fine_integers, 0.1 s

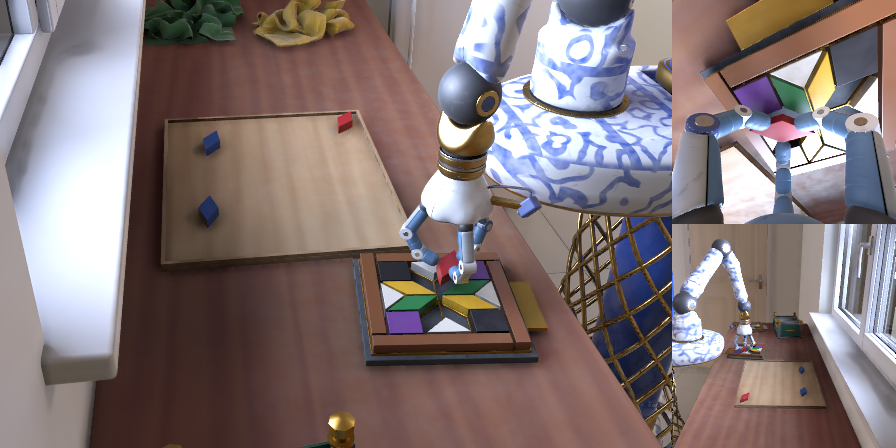R 318 229 44, 0 1 -100, 87 50 0, 31, tips 0 -25 132, 19 10 132, -20 11 132. Base. Camera 640 1050 667, -17 -82 -54, -98 18 3
31829,22942,4350,-15638,-27145,-112,3065,0,-2518,13248,1916,1041,13202,-2043,1056,13221,0,0,0

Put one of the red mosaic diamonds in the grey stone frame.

31857,22998,4176,-15460,-27247,-109,1620,0,-2349,13113,1687,981,13117,-1707,839,13039,13,5,0
